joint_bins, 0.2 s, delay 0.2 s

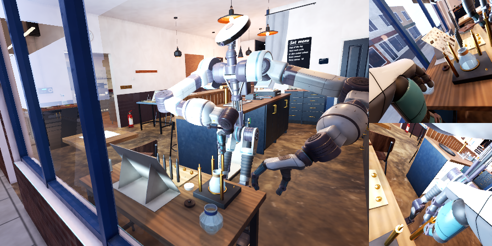R joints 82 7 -99 99 105 -103 -120, 377 113 924, -5 -3 -100, -81 -58 6, 6, tips 22 44 153, 33 69 155, 8 71 154. L joints 31 74 -43 94 128 -44 -78, 569 432 892, 13 -23 -96, -47 84 -26, 68, tips 21 -14 153, 34 -102 155, 9 -102 154. Torso joints 554. Base. Camera 1310 658 1338, -73 -65 -22, -65 76 -6

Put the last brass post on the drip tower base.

125 109 131 107 107 106 88 0 128 128 128 128 128 128 128 128 128 128 128 128 128 128 128 128 146 128 128 128 128 128 128 128 128 128 128 128 128 128
